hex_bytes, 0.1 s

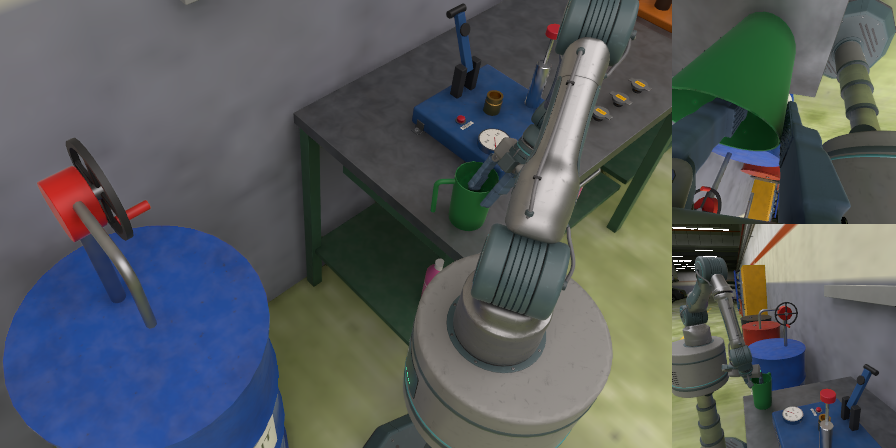R 365 1124 978, -47 86 -21, 45 3 -89, 40. Camera 1242, 1 78 63, 100 -1 0

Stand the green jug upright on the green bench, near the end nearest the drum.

7FE80F7C68008008008E3
